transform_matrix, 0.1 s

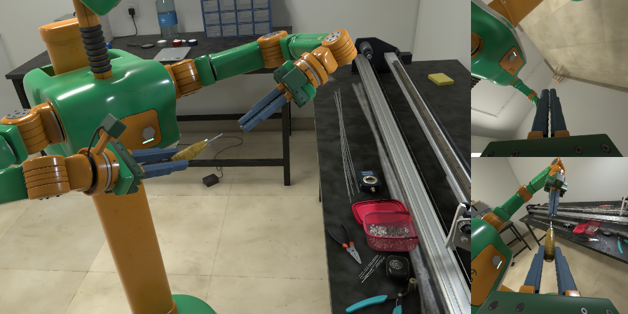R 322 2 294, -17 92 -36, 91 0 -41, 19. L 331 156 309, -25 -85 -46, 77 12 -62, 3. Camera 887 -262 661, -70 49 -52, 61 79 -9
right matrix: 0.373 0.912 -0.168 0.322 0.401 0.005 0.916 0.002 0.836 -0.409 -0.364 0.294; gripper: 0.019
left matrix: -0.583 0.774 -0.246 0.331 0.513 0.115 -0.851 0.156 -0.630 -0.622 -0.464 0.309; gripper: 0.003

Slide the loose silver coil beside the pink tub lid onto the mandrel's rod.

right matrix: 0.373 0.912 -0.168 0.322 0.400 0.004 0.916 0.002 0.837 -0.409 -0.364 0.294; gripper: 0.000
left matrix: -0.631 0.742 -0.227 0.330 0.449 0.110 -0.887 0.136 -0.633 -0.661 -0.403 0.310; gripper: 0.000
